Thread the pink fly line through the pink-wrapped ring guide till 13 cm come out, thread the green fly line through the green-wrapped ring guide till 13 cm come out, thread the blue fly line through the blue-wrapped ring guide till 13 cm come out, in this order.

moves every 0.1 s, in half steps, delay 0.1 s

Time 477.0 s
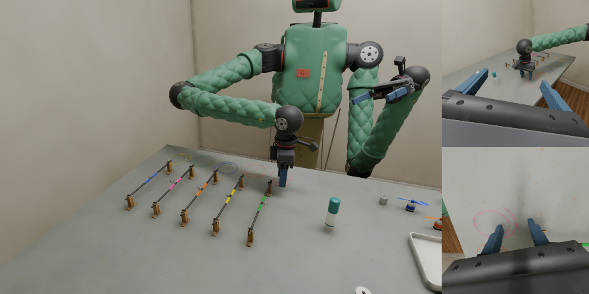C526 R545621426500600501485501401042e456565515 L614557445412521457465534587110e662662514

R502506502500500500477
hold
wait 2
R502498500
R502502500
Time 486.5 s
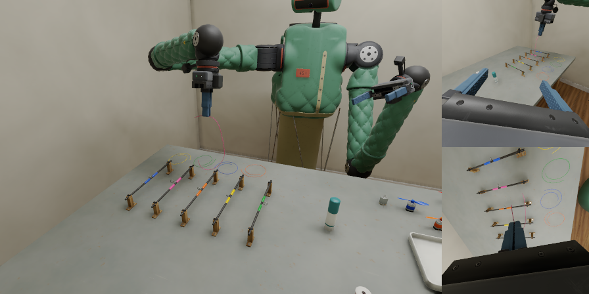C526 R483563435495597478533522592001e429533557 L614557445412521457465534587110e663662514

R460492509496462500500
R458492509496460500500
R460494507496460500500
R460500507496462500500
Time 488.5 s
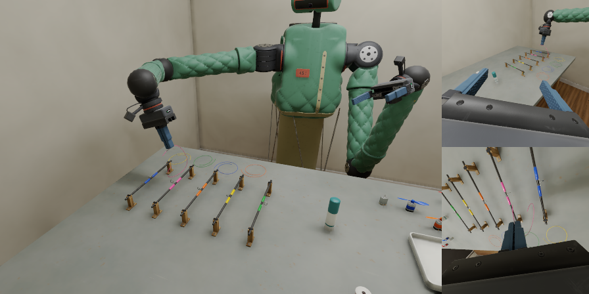C526 R453593435531594488416533544001e425548568 L613557445412521457465534587110e663662514

R516558490498484500500
R512544492500492500500
R510536494
R508526496500500500500
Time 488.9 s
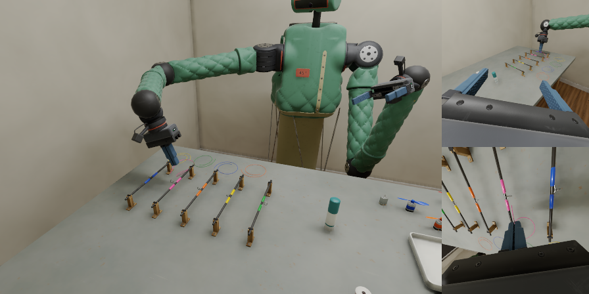C526 R456606433533594492412534532001e427552564 L614557445412521457465534587110e663662514

R508518498
R504508498
R504502500
hold
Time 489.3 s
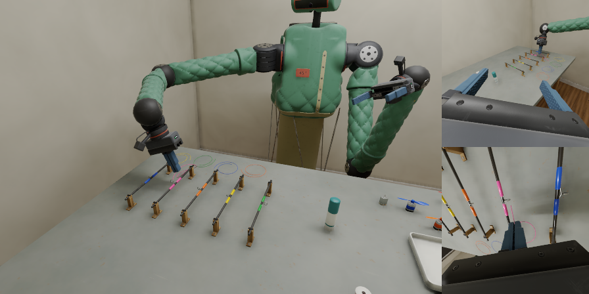C526 R457611432534594492412534532001e427554563 L614557445412521457465534587110e663662514

hold
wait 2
R502492498
R502488496
R502488492
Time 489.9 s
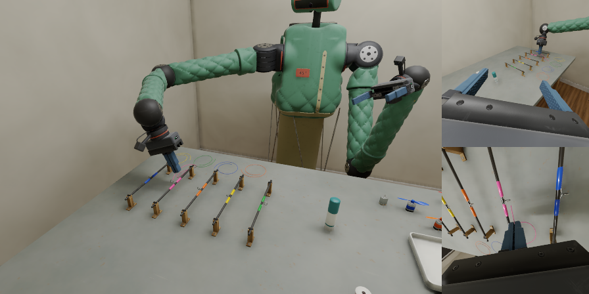C526 R457611432534594492412534532001e427554563 L614557445412521457465534587110e663662514

R502492492
hold
R500496500
hold
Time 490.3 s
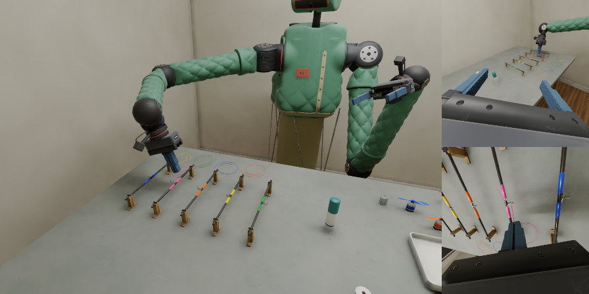C526 R457610430534594492412534532001e428554561 L614557445412521457465534587110e663662514

hold
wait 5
R504496500
R504496498
R504496498
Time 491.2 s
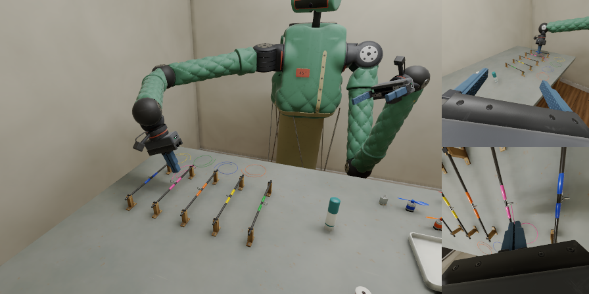C526 R457610430534594492412534532001e428554561 L614557445412521457465534587110e663662514

R504498496
R502500494
R500500492
R498500488
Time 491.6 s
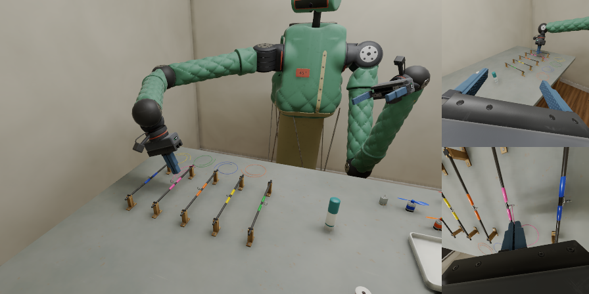C526 R457611429534594492412534532001e428554560 L614557445412521457465534587110e663662514

R498502484
R496502482e511502468
R496500482
R496496486
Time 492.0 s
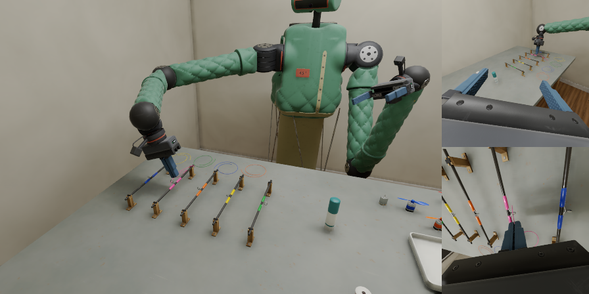C526 R456612425534594492412535532001e429555557 L614557445412521457465534587110e663662514

R498498490500500500512
hold
hold
hold
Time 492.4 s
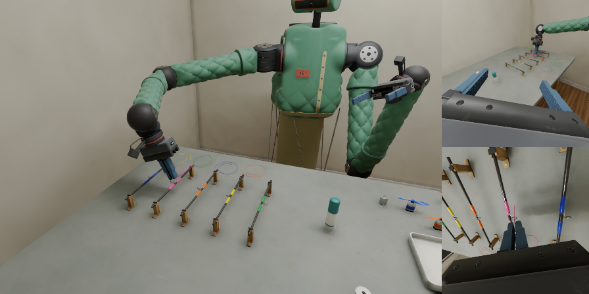C526 R455612423534594492412535532013e430555554 L614557445412521457465534587110e663662514

hold
hold
hold
R502490502
R502486502
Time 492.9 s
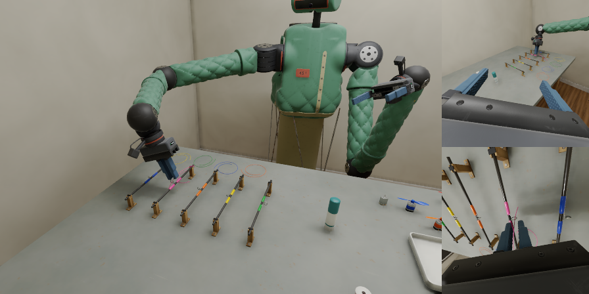C526 R455612423534594492412535532013e430555554 L614557445412521457465534587110e663662514

R502478502
R502478502
R502480502
hold
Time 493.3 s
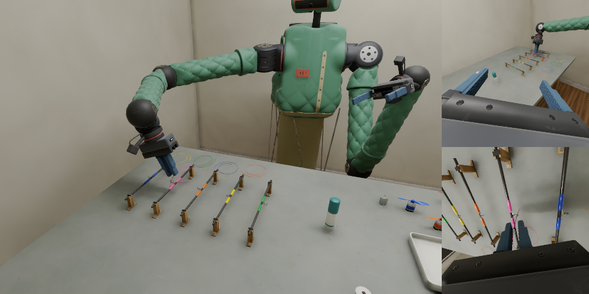C526 R455609423534594492412535532013e430554555 L614557445412521457465534587110e663662514

hold
R502496500
hold
hold
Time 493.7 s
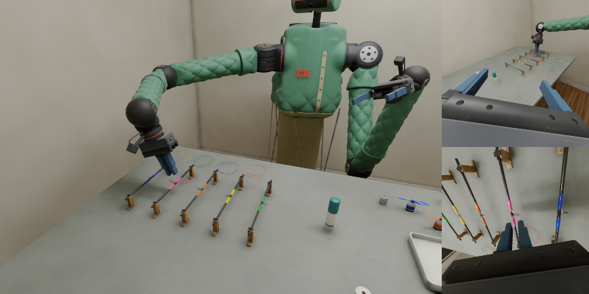C526 R455608423534594492412535532013e430553554 L614557445412521457465534587110e663662514

hold
R502494502498506504500
R500494500496516508500
R500494500492524510500
R500494498492532514500
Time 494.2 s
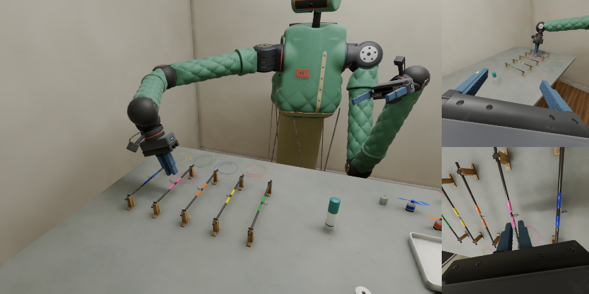C526 R455608423531594489413533536013e429553556 L614557445412521457465534587110e663662514

R498494500492534516500
R498494498492534516500e498492502
R498496498494534516500
R498496498494534516500
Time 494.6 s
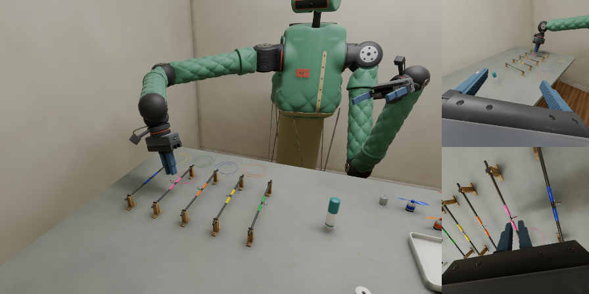C526 R454608422517596478420526554013e428551560 L614557445412521457465534587110e663662514

R498496498496534516500
R498494498496534518500
R500494498498534518500
R500494498498532518500
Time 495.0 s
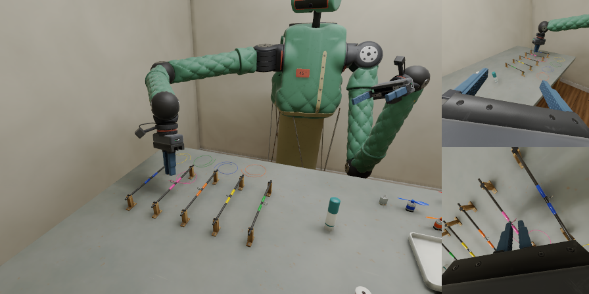C526 R453607421499596473434520572013e428550560 L614557445412521457465534587110e663662514

R498496498500534518500e511492466
R498498498500534518500
R498498498502534520500
R498500498504534518500
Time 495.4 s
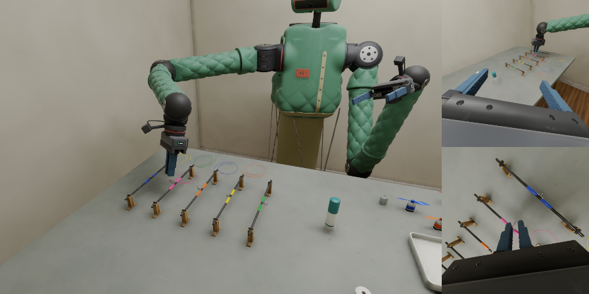C526 R453607421480595475451513586013e429548556 L614557445412521457465534587110e663662514

R498500498504534518500
R498500498504532518500
R498500498506530518500
R498500498506528516500
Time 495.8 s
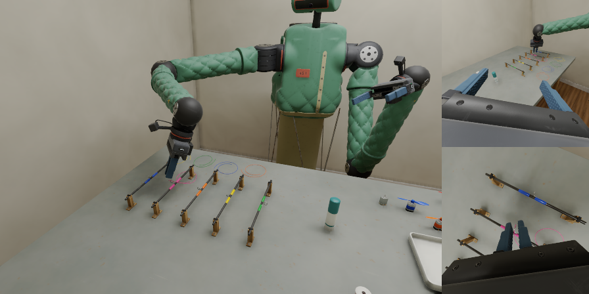C526 R452608420463592485473505596013e432548549 L614557445412521457465534587110e663662514

R498506500504518510500
R496510502502508504500
R496512502
R496510500
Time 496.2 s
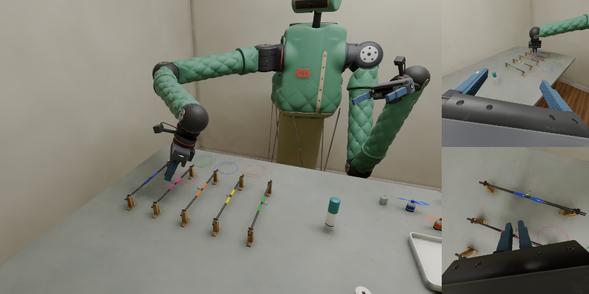C526 R451610420455589493486500599013e435549543 L614557445412521457465534587110e663662514

R500506500500500502500
hold
hold
hold
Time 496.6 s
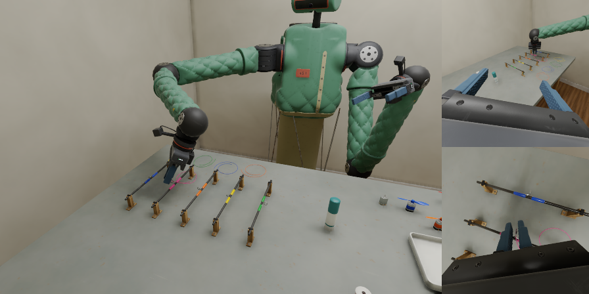C526 R450612419454589494486500599013e435550543 L614557445412521457465534587110e663662514

hold
hold
hold
R500496502
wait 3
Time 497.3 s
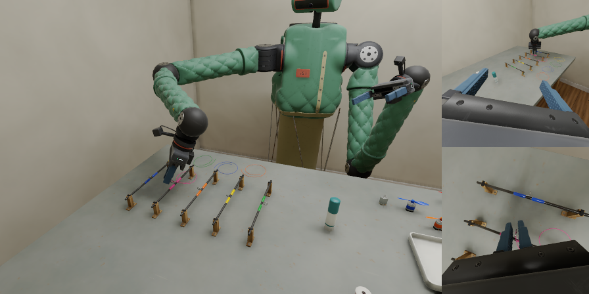C526 R450612419454589494486500599013e435550543 L614557445412521457465534587110e663662514

R502498502
R502500502500500500497
hold
R502496502500500500497
hold
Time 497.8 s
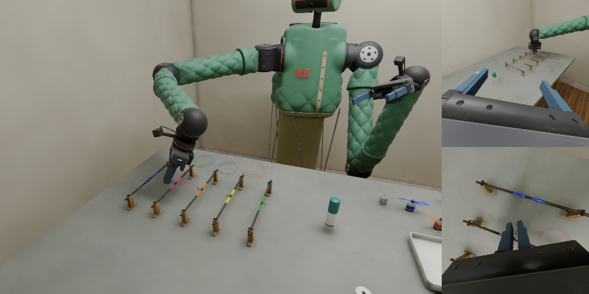C526 R450613420455589494486500599004e435550543 L614557445412521457465534587110e663662514

R502496502500500500497
hold
R502496502
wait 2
R500494500500498500500
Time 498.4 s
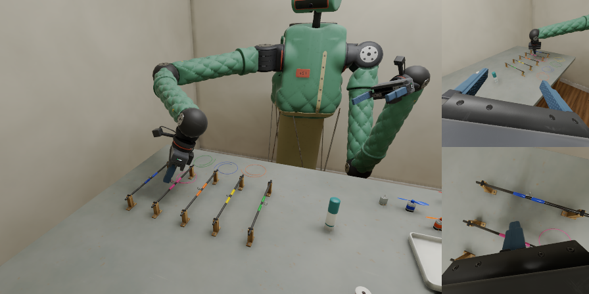C526 R449613420455589494486500599000e435550543 L614557445412521457465534587110e663662514

R496492500500496502500
R492492498500496502500
R488492498498494502500
R486490494498490502500
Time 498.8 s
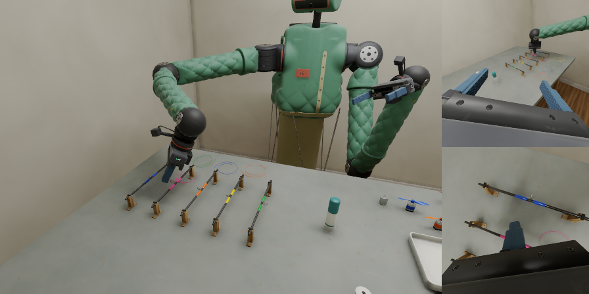C526 R448612419454589493484500599000e435549543 L614557445412521457465534587110e663662514

R486490494500484504500
R486492490500478504500e500496500
R486492488498476504500e500494498
R488490488498480504500
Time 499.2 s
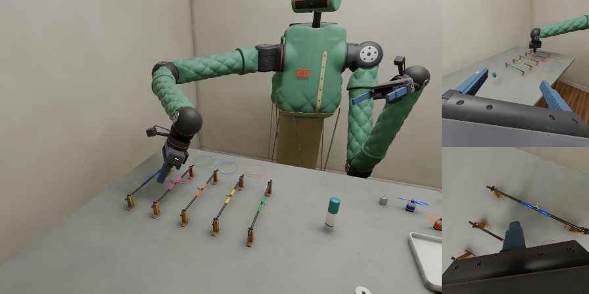C526 R444611417454587486471500596000e434548545 L614557445412521457465534587110e663662514

R494492492498486502500
R498494496498492502500
R502496500
hold
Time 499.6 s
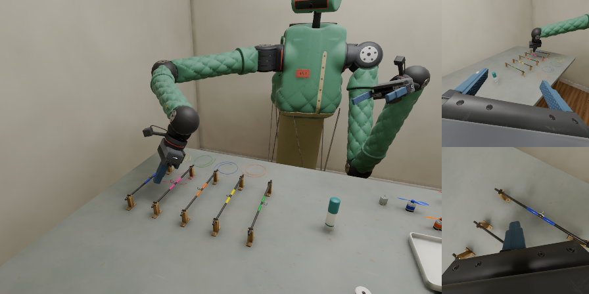C526 R443611415453586481463500593000e433547547 L614557445412521457465534587110e663662514

hold
R500496498500498500500
R498498492500494500500
R494500484500488502500
R490500478498484504500
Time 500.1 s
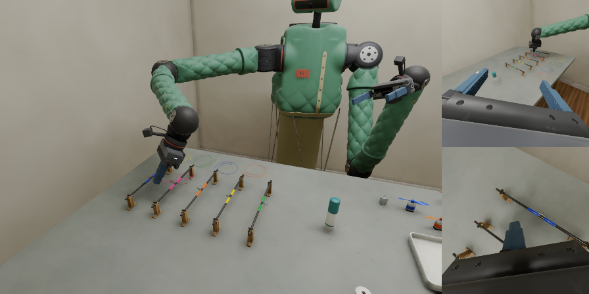C526 R442611414454586480461500592000e433548547 L614557445412521457465534587110e663662514

R487500474498480504500
R487500472498480504500
R487500472498480502500
R487500472498480502500
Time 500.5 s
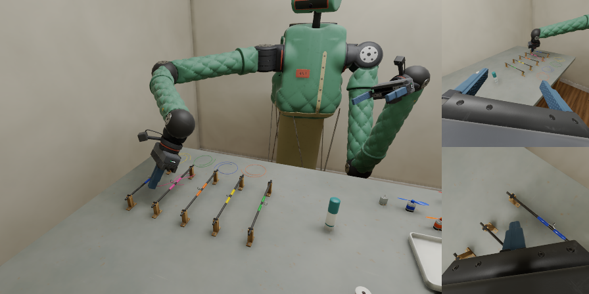C526 R440612409455585473449500586000e433548546 L614557445412521457465534587110e663662514

R487504470498480504500
R489508468496480504500
R489510468496482502500
R489512468498482502500
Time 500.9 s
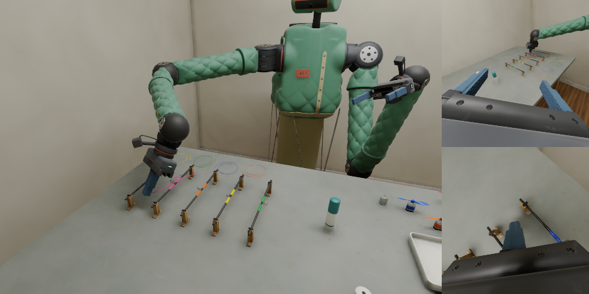C526 R437614402457584466437500578000e434549544 L614557445412521457465534587110e663662514

R489512466498482502500
R491514466498482502500
R491512468498484502500e515508474
R491510470498484502500
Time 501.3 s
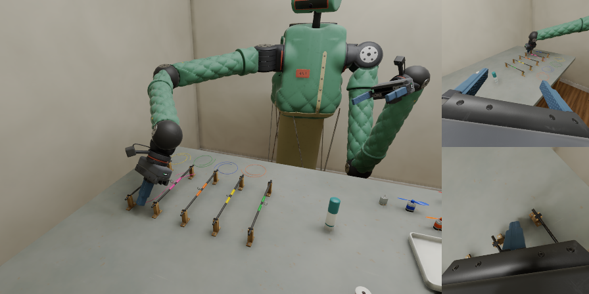C526 R434617395461583460428500569000e436551541 L614557445412521457465534587110e663662514

R494504478498488500500
R498504486498492500500
hold
hold
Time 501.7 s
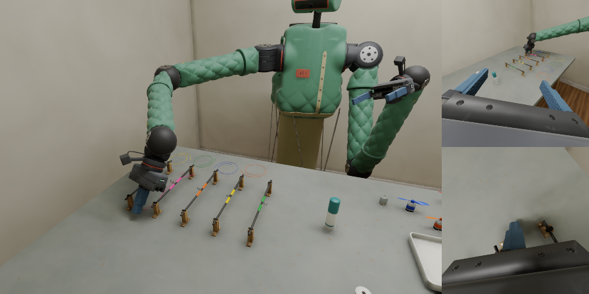C526 R432620390465582456422500562000e437552539 L614557445412521457465534587110e663662514

R502496502
hold
hold
R498496496
R496496492
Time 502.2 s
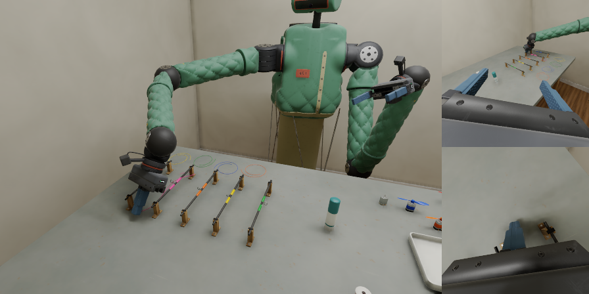C526 R432620389465582455422500562000e437552539 L614557445412521457465534587110e663662514

R496496490
R498494494500500500516 L502498502500500500460
R498494498 L496500504500504498460
L488502504502508496460
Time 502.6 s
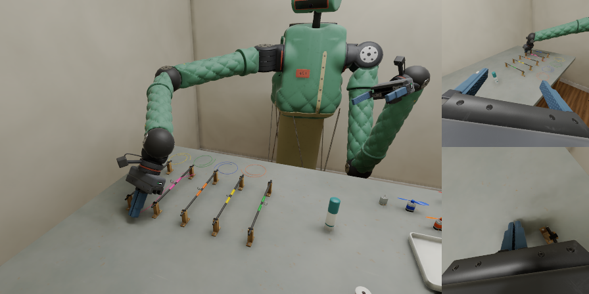C526 R431620387465582455422500562012e438552537 L613557445412521457466534588110e663662514

L474508507504512494460
R502494502 L462514509506518490460
R502488500 L452516511508524488468
R500476500500500500514 L446516511508528486500
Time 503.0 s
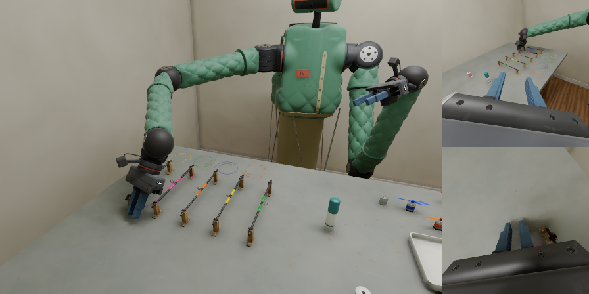C526 R431620387465582455422500562016e438552537 L607560446409527468477533592032e663661511

R500454502 L442520511508530484500e533476457
R498432508 L442520513506530482500e553472451
R500410518 L444520513504530482500e567466445
R499404530 L442520513504530482500e545464445
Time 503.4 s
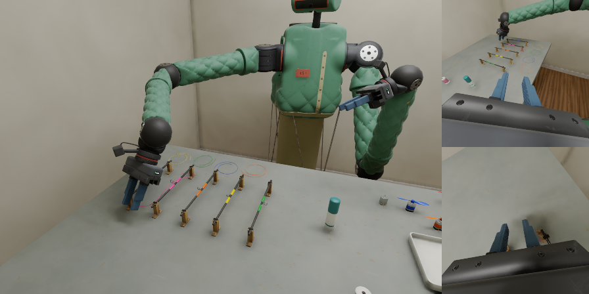C526 R430610388465582455422500562030e437549538 L594564448409540489502529596030e668656503

R491416548500502502500 L442520513504530482500e527462445
R481434566500506502500 L440518513502532482500e531454439
R474456583500508500500 L440520513500532482500e533448437
R470470595500510500500 L442520511498530482500e531442435
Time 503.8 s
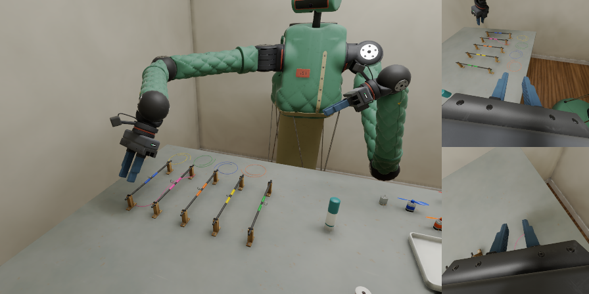C526 R427594399463582456423500564030e432543547 L580569450415552510527526593030e677647491

R468478599500510500500 L442520513498530482500e519442436
R470480593500510500500 L442518511496530482500e513434432
R479484570500508500500 L442520511496530482500e489440442
R487488546500506500500 L442520511494532482500e483436444
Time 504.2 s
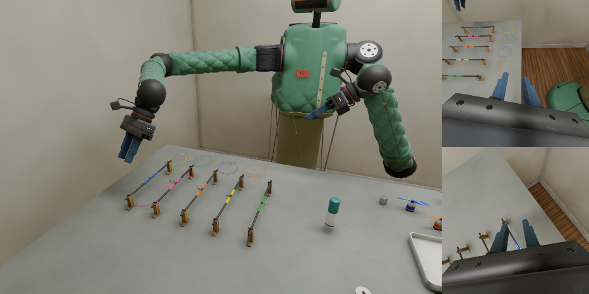C526 R420590418460582458428500569030e426541565 L568574452427563526549522584030e682635478

R494492522 L440520513494532484500e479432442
R500496508 L442518511492532484500e481424440
L442520511490532484500e473422443
L442518511488532484500e467416445
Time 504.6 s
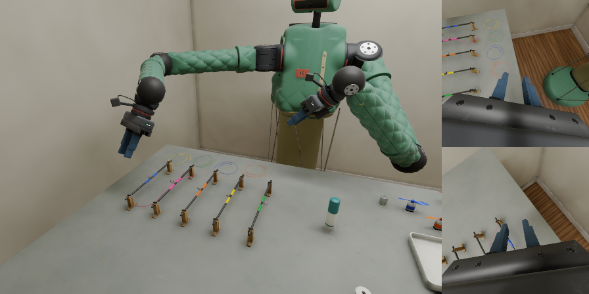C526 R419590422459582459429500571030e424541571 L555579454443573538570519569030e679621466

L442518513488530486500e459422453
R502494502 L442516513488532486500e443432463
L440518513486532488500e441426463
L440520513486532488500e439420465
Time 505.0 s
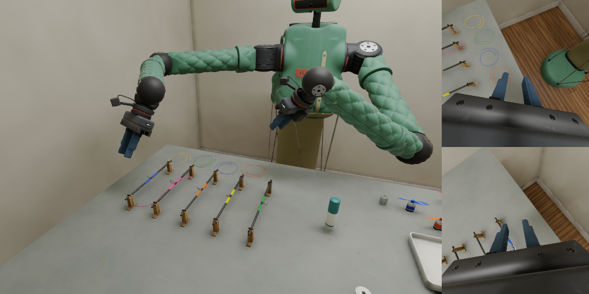C526 R419589422459582459429500571030e424541571 L542584457462582543586515548030e671605456

L442518511484532488500e441412467
L440518511484532490500e432422477
L440518511482532492500e422442490
L442520511482532492500e422442494
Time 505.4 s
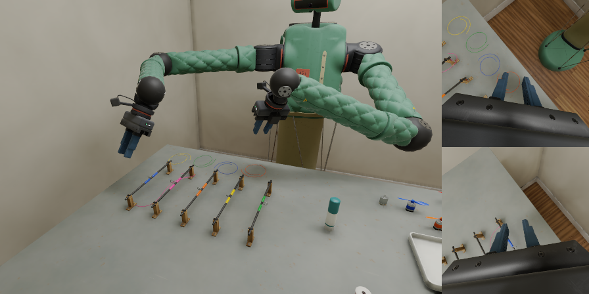C526 R419589422459582459429500571030e424540571 L529589459478589540596512526030e659587449

L442520513482532492500e426428492
L442518511482532494500
L442518511480534496500
L442518513480534496500
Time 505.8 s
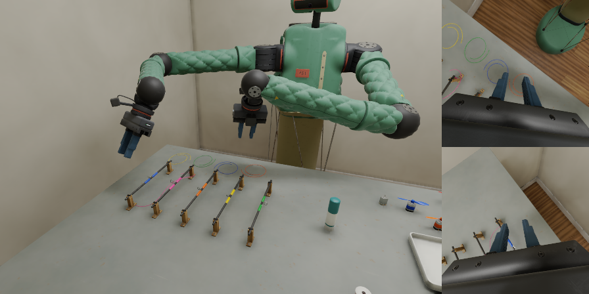C526 R419590422459582459429500571030e424541571 L516594461492594532600508500030e644574447

L440518513480534498500
L440520513480534500500
L442520511480534500500
L442518511480534502500
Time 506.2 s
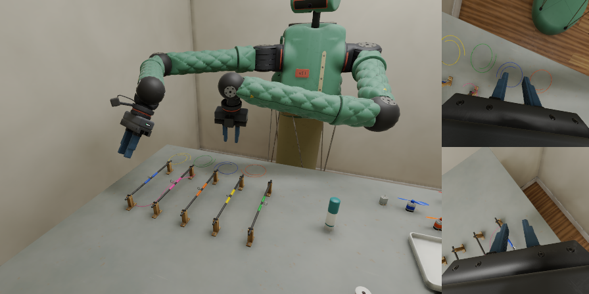C526 R419590422459582459429500571030e424541571 L502599463500598519596505474030e629569451

L442520511480534504500e433478525
L442522513480532504500e437482527
L450528511484528504500e447490525
L462540509488524504500
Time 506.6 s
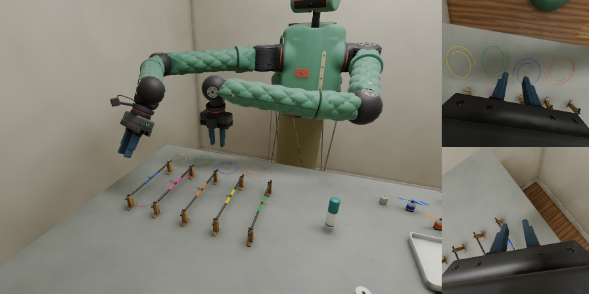C526 R419589422459582459429500571030e424540571 L490604465502600505587501451030e616563455

L478544504492516504500
L488546504494508504500
L496536504
L500524504
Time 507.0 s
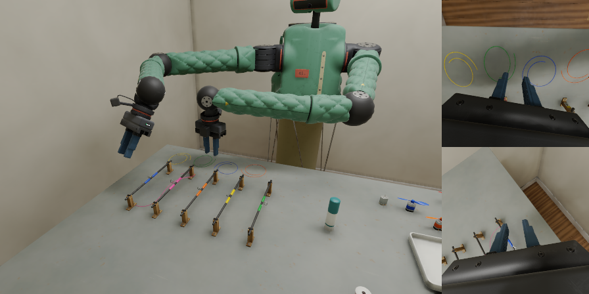C526 R419589422459582459429500571030e424541571 L485614466500600500582500443030e612566457

L502508502500500500500
hold
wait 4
R504496500 L504494502
R506496500 L506494502
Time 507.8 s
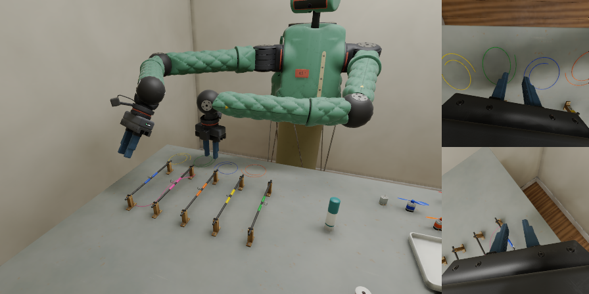C526 R419589422459582459429500571030e424541571 L485616466500600500582500443030e612567458

hold
hold
R502494502
L502496502500500500481
L502500502502500504500
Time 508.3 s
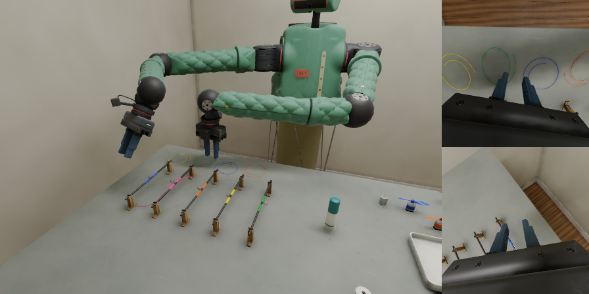C526 R419589422459582459429500571030e424541570 L485616466500600500582500443030e612567458

L504506500506500510500
L506514498512502518500
L506520496516504524500
L506522498516504522500
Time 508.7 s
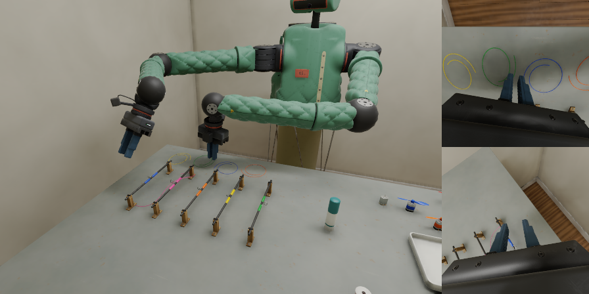C526 R419589422459582459429500571030e424541570 L486618466491599506581511442011e616572457

L506522498512502518500
L502520502508502512500
L502518502
L502512504
